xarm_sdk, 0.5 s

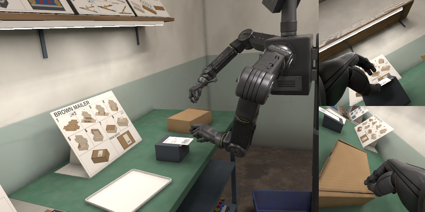R 573 -163 120, 3 20 -98, 60 78 18, 0, tips 11 38 101, 21 39 104, 5 46 105, -8 35 50, -18 34 46. L 364 331 101, 83 -26 -50, -52 -4 -85, 29, tips 13 -19 104, 20 -60 105, 6 -60 105, -9 -34 56, -17 -33 50. Base. Camera -94 1362 517, 50 -83 -24, -86 -49 -9
right.set_servo_cartesian([573.1, -163.3, 119.5, 169.5, -5.6, 143.5])
right.set_gripper_position(0)
right.move_thumb(10.8, 37.8, 101.4)
right.move_index(20.7, 38.5, 104.4)
right.move_middle(5.3, 46.0, 105.0)
right.move_ring(-8.1, 34.8, 50.4)
right.move_little(-18.0, 33.6, 45.5)
left.set_servo_cartesian([364.1, 330.8, 101.2, -120.4, -9.6, -101.6])
left.set_gripper_position(303)
left.move_thumb(12.7, -19.0, 104.1)
left.move_index(20.0, -60.2, 105.2)
left.move_middle(5.5, -60.4, 105.4)
left.move_ring(-8.7, -33.9, 55.7)
left.move_little(-17.5, -33.1, 49.8)
base.move(0.0, 0.0, 0.0)

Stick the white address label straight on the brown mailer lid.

right.set_servo_cartesian([572.9, -163.3, 119.6, 169.4, -5.6, 143.5])
right.move_thumb(10.8, 36.8, 102.3)
right.move_index(21.0, 41.1, 104.6)
right.move_middle(5.2, 44.8, 104.4)
right.move_ring(-8.2, 34.8, 50.5)
right.move_little(-17.8, 33.5, 45.5)
left.set_servo_cartesian([390.2, 332.7, 80.3, -120.6, -9.6, -101.4])
left.set_gripper_position(226)
left.move_thumb(12.8, -25.9, 102.7)
left.move_index(20.0, -56.8, 104.7)
left.move_middle(5.5, -56.4, 103.9)
left.move_ring(-8.4, -33.9, 54.3)
left.move_little(-17.5, -33.1, 48.7)
base.move(-0.1, 0.1, 0.0)
